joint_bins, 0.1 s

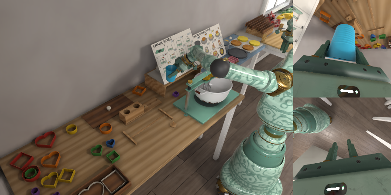R joints 109 103 -84 136 -126 133 -60, 256 -420 1118, 0 2 -100, 70 -71 -1, 31. L joints 125 49 -129 95 -143 83 -111, 603 418 1125, 52 47 -71, -66 75 1, 73. Torso joints 372. Base. Camera -194 1338 1943, 57 -51 -65, -67 -74 0

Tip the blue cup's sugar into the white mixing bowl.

128 128 128 128 128 128 128 71 119 129 130 113 131 114 123 156 128 128 128 128
